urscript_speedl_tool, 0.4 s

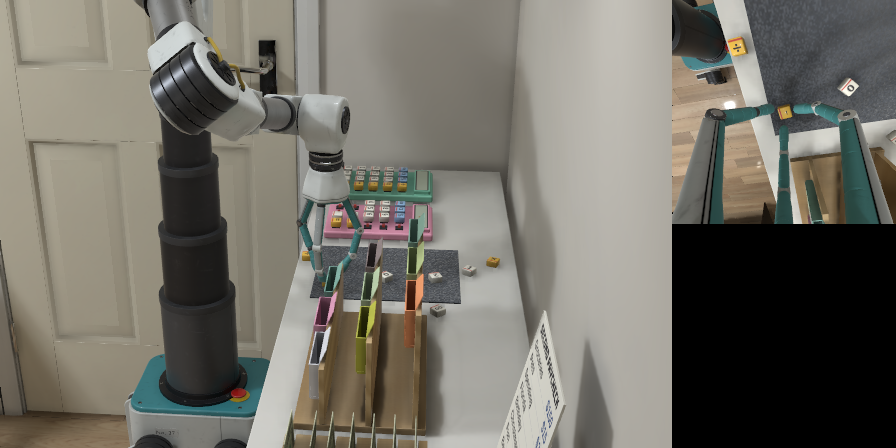R -20 820 1610, 0 100 0, 71 0 -70, 34, tips 0 -24 199, 20 12 200, -20 12 200. Base. Camera 853, 0 41 91, 100 0 0

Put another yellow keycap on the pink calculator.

speedl(in_tool([0.001, -0.002, 0.028, 0.00, 0.00, 0.00]), a=5)
rq_move(205)
set_thumb([0.000, 0.000, 0.000])
set_index([0.000, 0.000, 0.000])
set_middle([0.000, 0.000, 0.000])
set_base([0.000, 0.000, 0.000])
